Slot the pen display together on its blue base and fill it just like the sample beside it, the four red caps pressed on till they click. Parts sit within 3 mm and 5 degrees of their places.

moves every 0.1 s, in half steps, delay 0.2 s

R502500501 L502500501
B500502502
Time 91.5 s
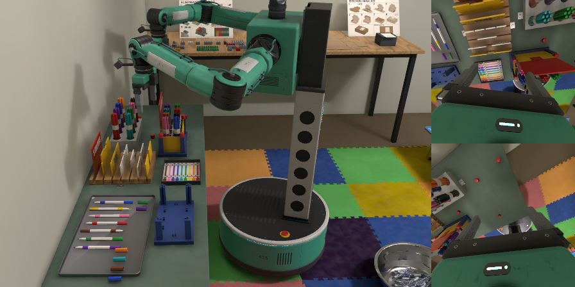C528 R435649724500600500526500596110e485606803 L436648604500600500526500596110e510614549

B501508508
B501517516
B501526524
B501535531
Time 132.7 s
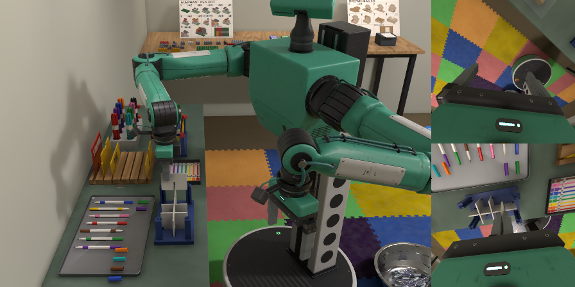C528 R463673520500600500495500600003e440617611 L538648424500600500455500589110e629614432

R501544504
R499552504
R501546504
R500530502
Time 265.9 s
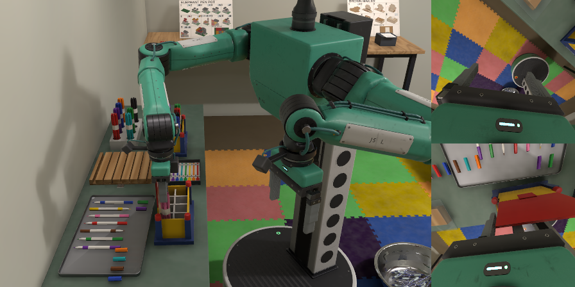C528 R464669494501600499494501600032e450601586 L538630424500600500455500589110e629597432

R496426561500500500507
R491450584
R485474600e467470588
R478496608e469482594
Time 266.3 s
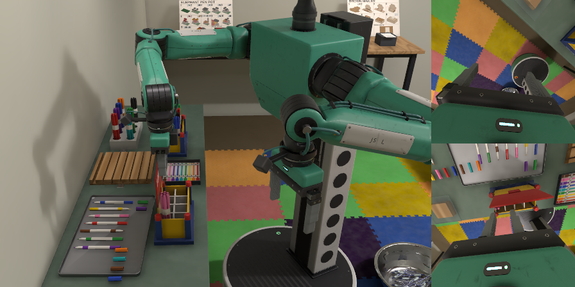C528 R464651501500600499494501600039e446590594 L538630424500600500455500589110e629597432

R475508611e473488601
R469514610e477500602
R464514609e483500603
R461516606
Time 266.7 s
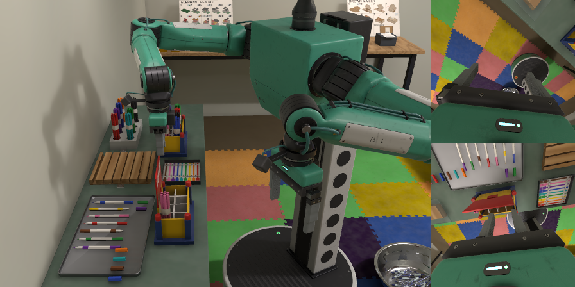C528 R459648523500600499494501600039e439587615 L538630424500600500455500589110e629597432

R459516606
R455514605
R453514604
R452514602
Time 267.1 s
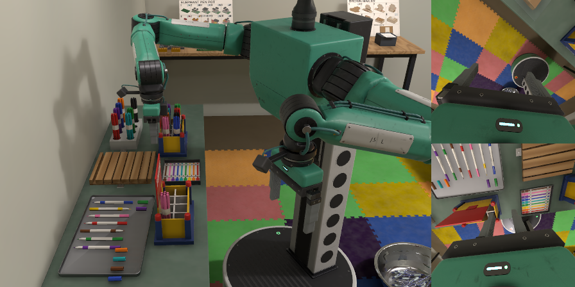C528 R451651545500600499494501600039e437588638 L538630424500600500455500589110e629597432

R452514600e517502597
R450514600e522500593
R450514600502502501500e526504592
R450516600e529506588
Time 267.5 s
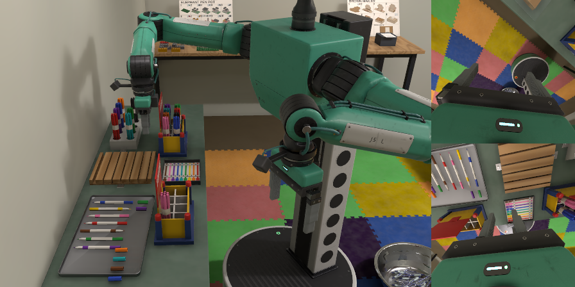C528 R441653566501600499494501600039e439591660 L538630424500600500455500589110e629597432

R450514600e534502582
R448514601 Le493496497
R450514600
R450512600
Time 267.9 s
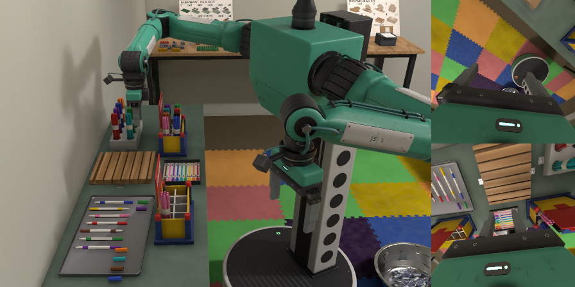C528 R432656584500600500495500600039e446592679 L538630424500600500455500589110e629597432

R452516602
R452514602
R454514601
R454514601
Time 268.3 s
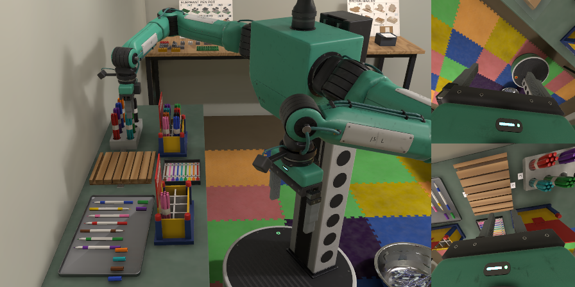C528 R420659608500600500495500600039e454595694 L538630424500600500455500589110e629597432

R454514601
R457514603
R459514602
R460516600
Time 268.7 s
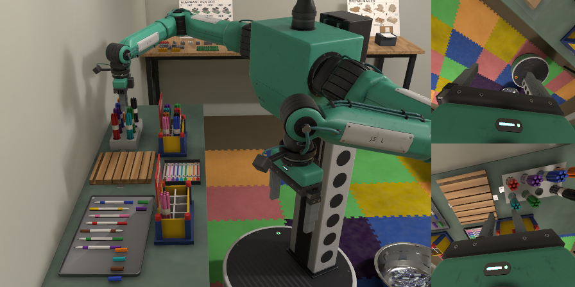C528 R410661629500600500495500600039e463597705 L538630424500600500455500589110e629597432

R461516598
R467516584
R473516570
R481516550
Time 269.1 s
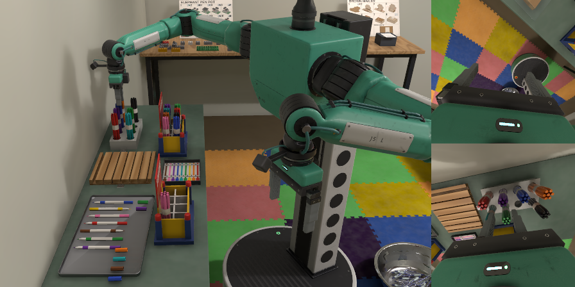C528 R401664650500600499495501600039e470599712 L538630424500600500455500589110e629597432

R489516531
R495510514e498492499 Le493496497
hold
hold
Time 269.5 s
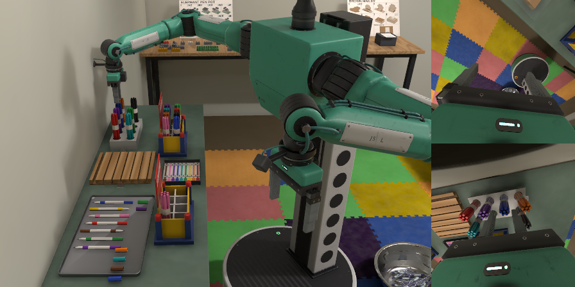C528 R396668661500600499495501600039e472600714 L538630424500600500455500589110e629597432

hold
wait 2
R501502498
R503502497
hold
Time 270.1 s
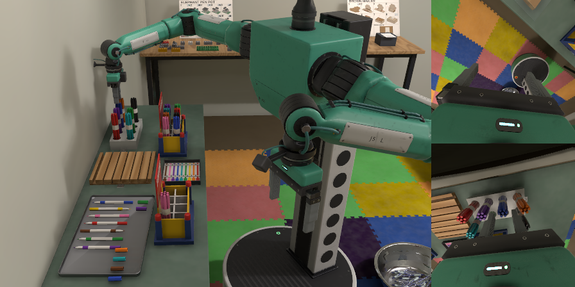C528 R396668662500600500495500600039e472599714 L538630424500600500455500589110e629597432

hold
hold
R500526500
R500550500
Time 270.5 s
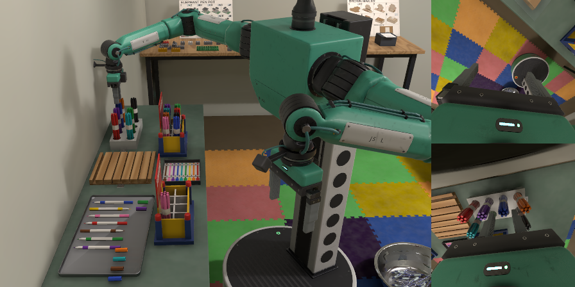C528 R396668661500600500495500600039e472599714 L538630424500600500455500589110e629597432

R502548501
R502528501
hold
hold
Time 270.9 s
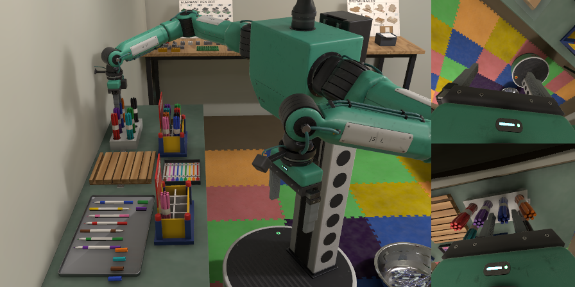C528 R396676661500600500495500600039e471600713 L538630424500600500455500589110e629597432

hold
R502502501500500500462
hold
hold
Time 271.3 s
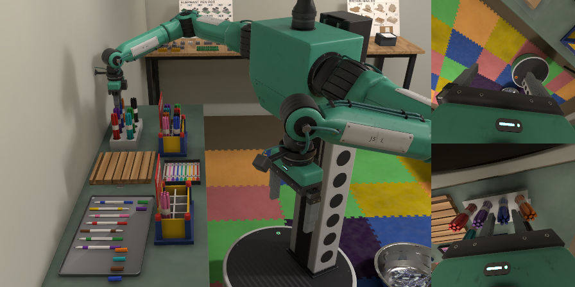C528 R396676661500600500495500600039e471600713 L538630424500600500455500589110e629597432

hold
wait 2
R500474500
R500446500
R502416500
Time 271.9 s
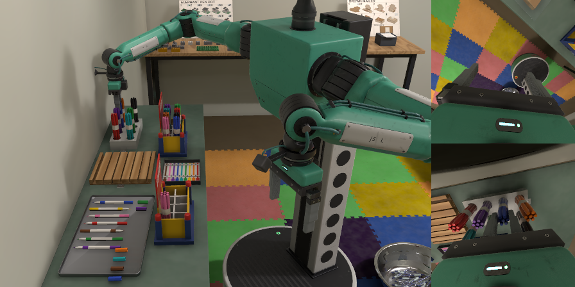C528 R396676661500600500495500600026e471600713 L538630424500600500455500589110e629597432

R504400499
R503388497
R506390492
R517400477
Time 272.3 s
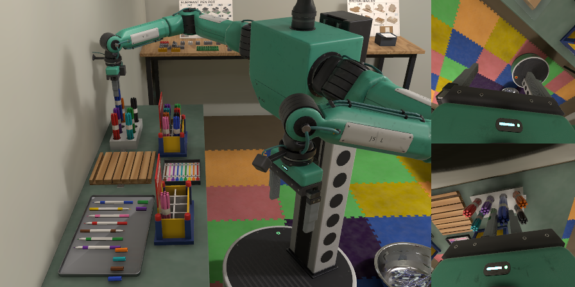C528 R396658661500600500495500600026e473598714 L538630424500600500455500589110e629597432

R531412458e489474488
R544434436
R553460420
R561486410
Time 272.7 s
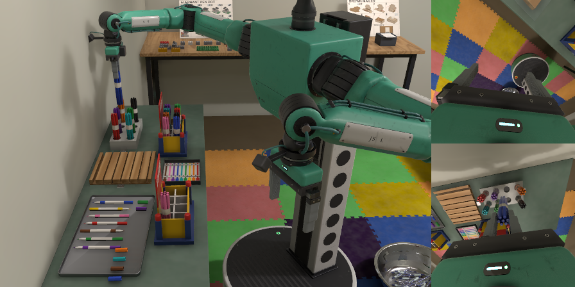C528 R400637655500600500495500600026e473595714 L538630424500600500455500589110e629597432

R562502405
R561508403
R561510403e465484463
R561512401e461480458
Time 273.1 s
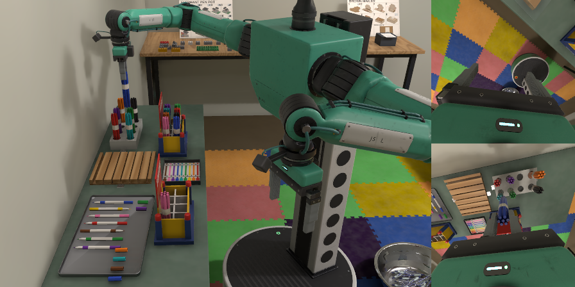C528 R413634636499600500495500600026e469593711 L538630424500600500455500589110e629597432

R559512402
R559512402
R556512400
R556510398e449482426
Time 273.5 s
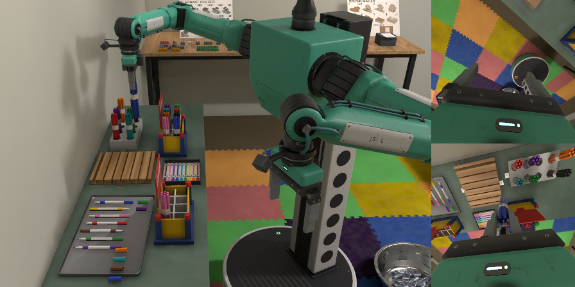C528 R425636615500600501495499600026e461590702 L538630424500600500455500589110e629597432

R555510401e452476421
R554510399
R552510399
R550510400
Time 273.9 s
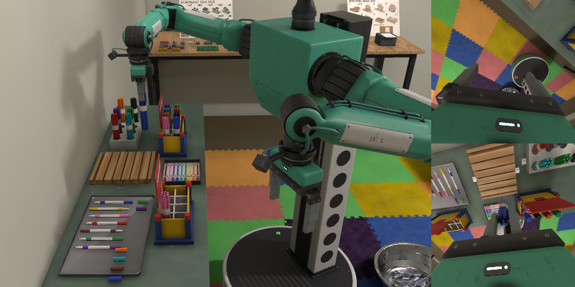C528 R436638593500600501495499600026e451587688 L538630424500600500455500589110e629597432

R550510400e465482395
R548510398e470480392
R547510396e476484389
R547512396e481490387
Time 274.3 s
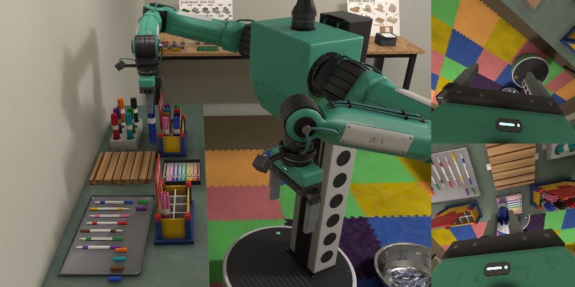C528 R445640574500600501495499600026e442585667 L538630424500600500455500589110e629597432

R545510397
R543510397
R543510397
R541512398
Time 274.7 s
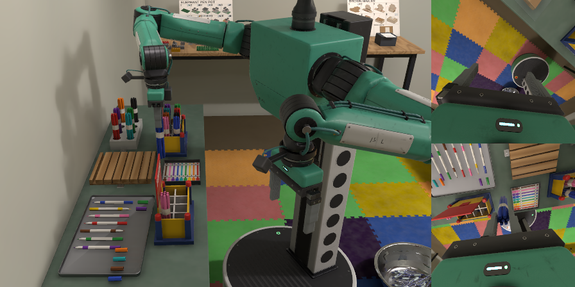C528 R456642549500600501495499600026e438583643 L538630424500600500455500589110e629597432

R541510398e516494387
R539510396e523494390
R539510394e529498390
R537512397
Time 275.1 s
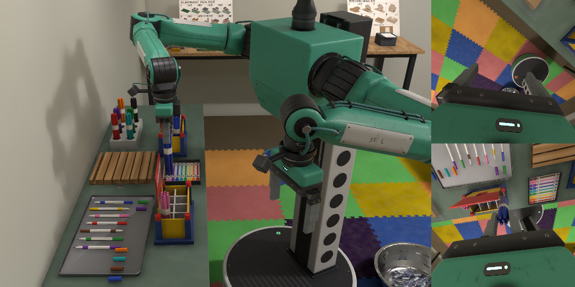C528 R465644527500600501495499600026e439584619 L538630424500600500455500589110e629597432

R534512399
R529514413
R524514428
R515514451
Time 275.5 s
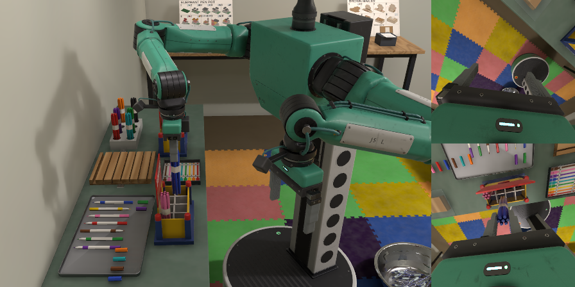C528 R472647504500600501495499600026e446585596 L538630424500600500455500589110e629597432

R510514471
R504510489
R501504498
hold
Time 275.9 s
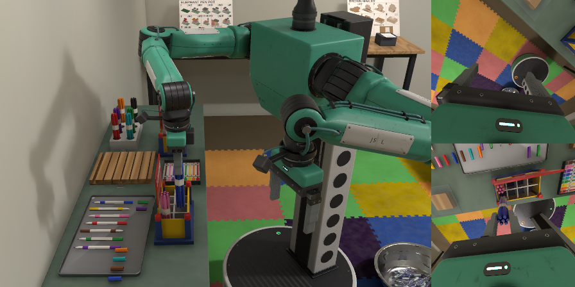C528 R475649494500600500495500600026e451588585 L538630424500600500455500589110e629597432

hold
hold
hold
R499500506
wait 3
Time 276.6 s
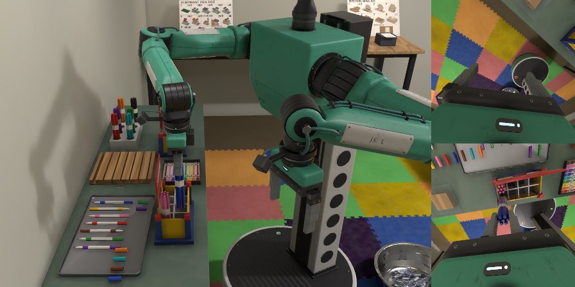C528 R475650494500600500495500600026e451588585 L538630424500600500455500589110e629597432

R499516504
R499536504500498500500
R499562504
R500580502
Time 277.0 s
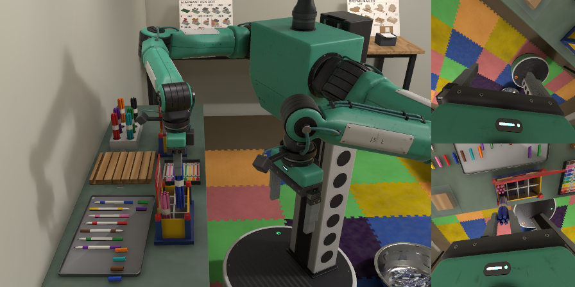C528 R475650495500600500495500600026e451589585 L538630424500600500455500589110e629597432

R500586502
R501576504
R501556504498500500500
R501536504
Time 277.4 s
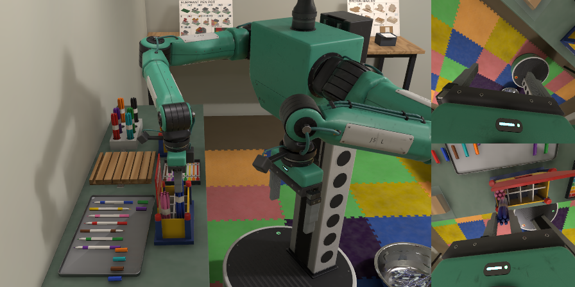C528 R475666495500600501494500600026e451597584 L538630424500600500455500589110e629597432

R501518504
hold
hold
R502498500
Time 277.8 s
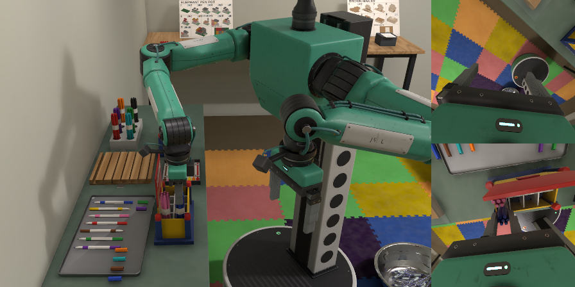C528 R475674495500600500494500600026e451602584 L538630424500600500455500589110e629597432

R501496498
R501498498
R502504501
hold
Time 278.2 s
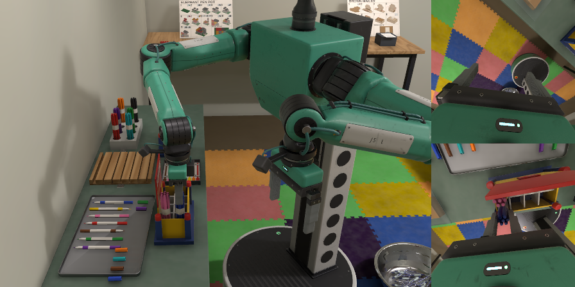C528 R475674494500600500494500600026e451602583 L538630424500600500455500589110e629597432

hold
hold
R500502502500500500510
R500502502500500500506
R500500502
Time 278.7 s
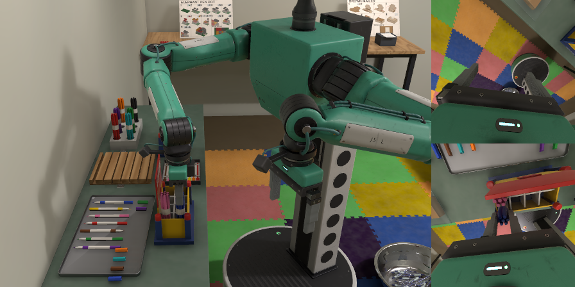C528 R475674494500600500494500600026e452602583 L538630424500600500455500589110e629597432

hold
hold
hold
R501476504
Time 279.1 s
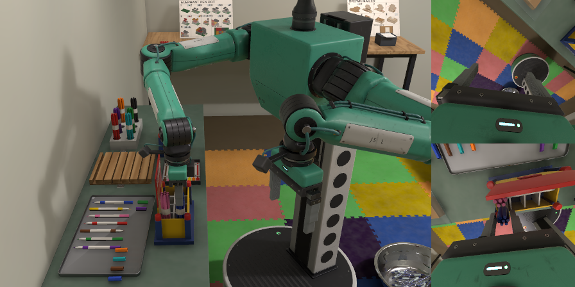C528 R475674494500600500494500600032e452602583 L538630424500600500455500589110e629597432

R500452510
R498432525
R497430546
R490440570
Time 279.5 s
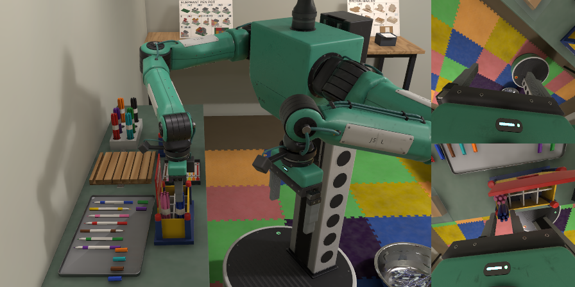C528 R475669495500600500494500600032e451599584 L538630424500600500455500589110e629597432

R485460592500500500507e465458578
R479480604
R476494608
R471504610
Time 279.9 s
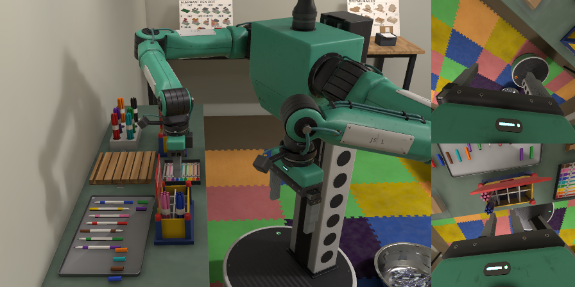C528 R473657508500600499494501600039e445591597 L538630424500600500455500589110e629597432

R466506609
R462506608
R459506606
R457506605e494490606
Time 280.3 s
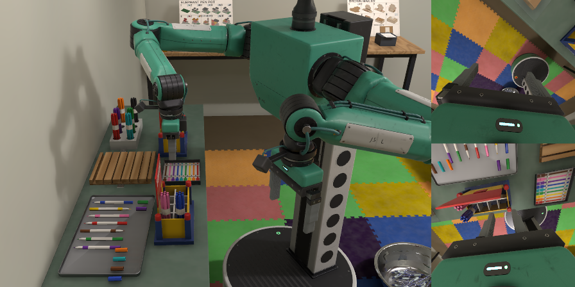C528 R467656530500600499494501600039e438589618 L538630424500600500455500589110e629597432

R455506603
R452506602
R450508602
R450506600
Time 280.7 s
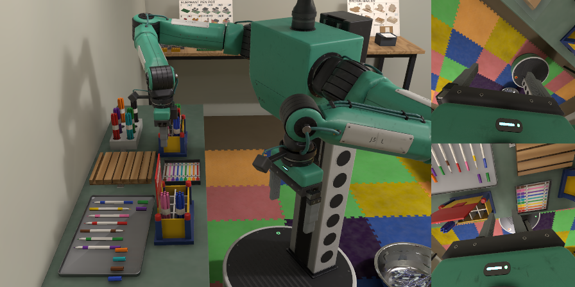C528 R458657551500600499494501600039e437589642 L538630424500600500455500589110e629597432

R450506600
R447506599e529498596
R447506599e534496591
R447506599
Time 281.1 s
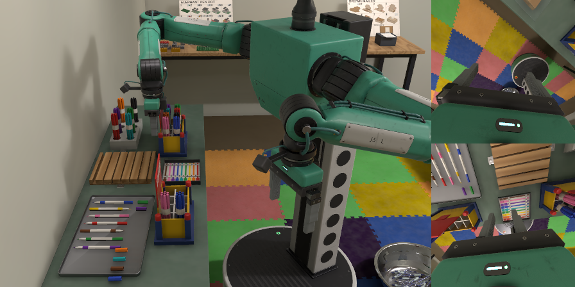C528 R447658572500600499494501600039e441591665 L538630424500600500455500589110e629597432

R447506599
R447506599
R449506598
R447506599502502500500e545498567
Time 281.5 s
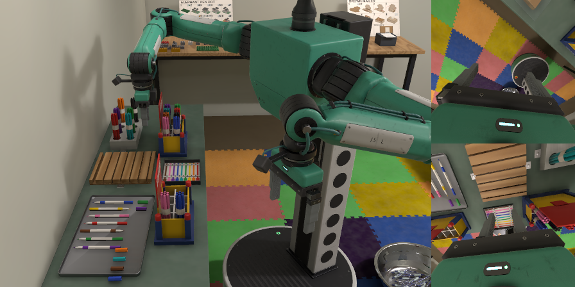C528 R436659593500600499494501600039e449593685 L538630424500600500455500589110e629597432

R449506598
R449506598
R450506600
R452506600
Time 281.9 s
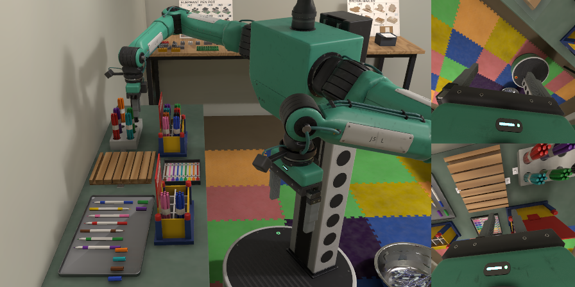C528 R425660613501600500495500600039e458594700 L538630424500600500455500589110e629597432

R454506599
R454506601
R454506601
R454506601
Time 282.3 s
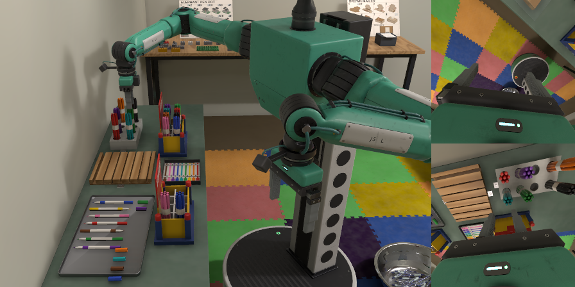C528 R414661634501600500495500600039e468597710 L538630424500600500455500589110e629597432

R454506601
R456508599
R461512594
R466518582
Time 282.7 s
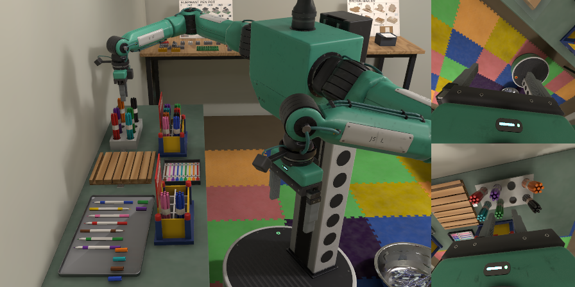C528 R404662655501600499495501600039e475598716 L538630424500600500455500589110e629597432

R473522566e507496503
R483524541e502496500
R493522522e498498499
R498516509e498502499
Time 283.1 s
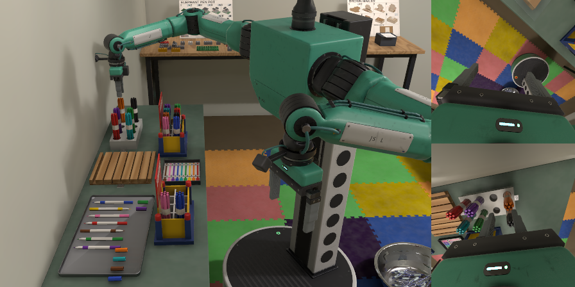C528 R397665672501600499495501600039e477599718 L538630424500600500455500589110e629597432

Re498500499
R502502500
hold
hold
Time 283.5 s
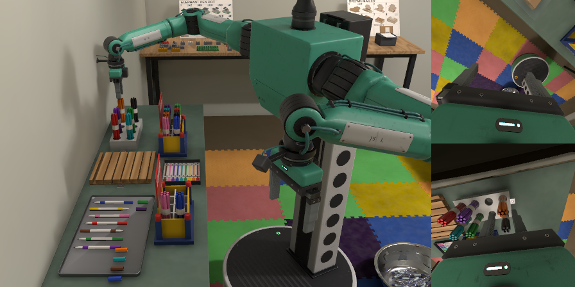C528 R395668675500600500495500600039e477599718 L538630424500600500455500589110e629597432

hold
R501502498
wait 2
R502500500
hold
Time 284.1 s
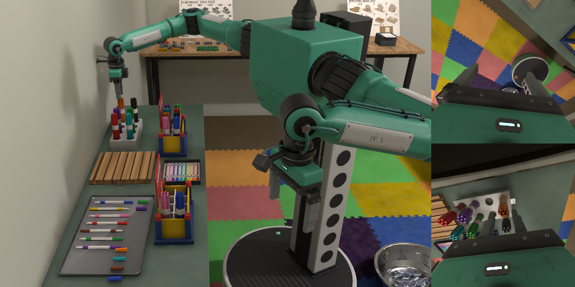C528 R395668675500600500495500600039e477599718 L538630424500600500455500589110e629597432

hold
R502528500
R502550500
R502548501
R502526501
R502510501
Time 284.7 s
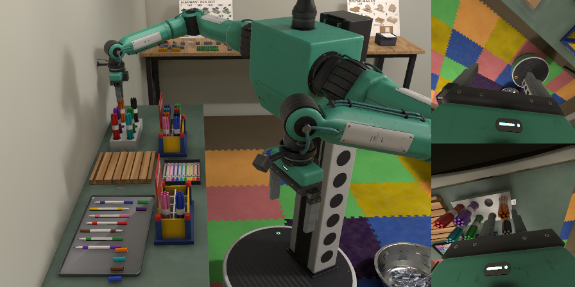C528 R396673675500600500495500600039e476600717 L538630424500600500455500589110e629597432

hold
R502502500
R502502500500500502462
hold
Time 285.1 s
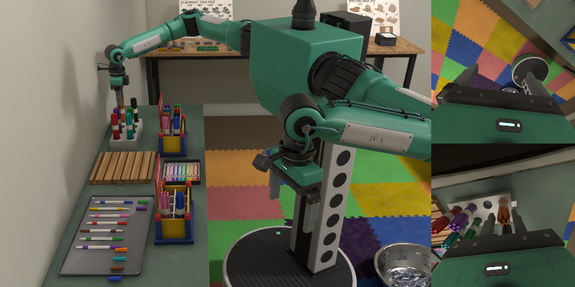C528 R396676675500600500495500600039e476600717 L538630424500600500455500589110e629597432

R502500501500500500500
hold
hold
hold
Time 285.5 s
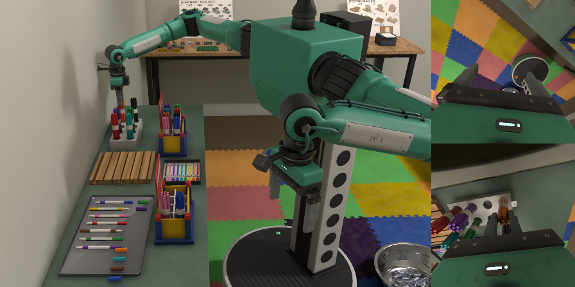C528 R396676675500600500495500600026e476600717 L538630424500600500455500589110e629597432

R502476500
R502448500
R502418500
R502400500
R503390497
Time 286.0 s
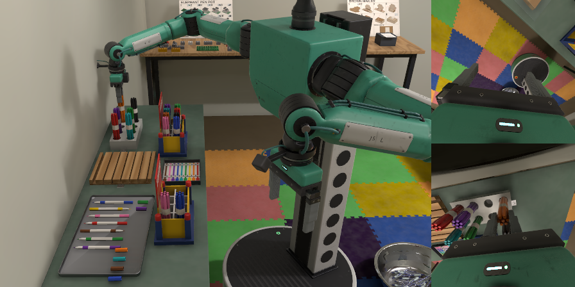C528 R396671675500600500495500600026e477600718 L538630424500600500455500589110e629597432

R506390490
R510398475e492478494 Le495498497
R518410457
R529432433
